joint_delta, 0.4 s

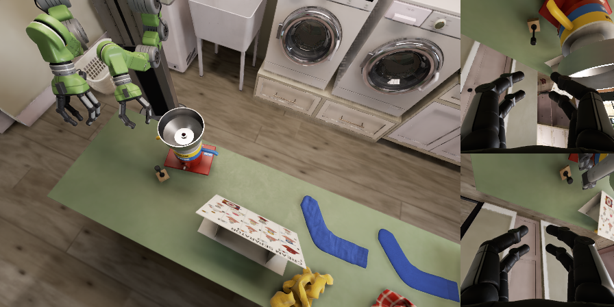R joints -30 59 44 30 35 -134 -20, 681 84 449, 50 2 -86, -4 100 0, 28, tips 19 -22 147, 18 22 146, -18 22 146, -18 -22 146. L joints -7 -11 81 68 22 -121 -30, 611 218 332, 64 26 -72, -37 93 1, 42, tips 19 29 147, 18 -29 147, -18 -29 147, -18 29 146. Torso joints 772. Base. Camera 1100 555 1080, -43 3 -90, 0 100 3

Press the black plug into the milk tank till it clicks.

R504503505494499493513499t500500500i500501500m500500500r500500500 L442526383468373643528501t500500500i500500500m500500500r500500500 B500500500
